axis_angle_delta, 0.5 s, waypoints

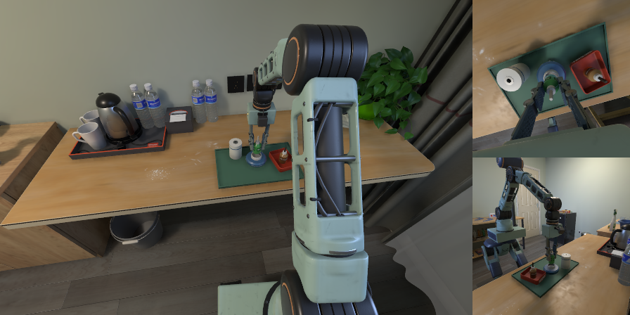R 598 4 99, -1 0 -100, 0 -100 0, 33. Camera 0 130 649, 69 -4 -72, -6 -100 0

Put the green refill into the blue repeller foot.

position: -0.1 -0.1 -2.7; rotation: -0.08 -0.99 0.06 0.1; gripper: 3.2
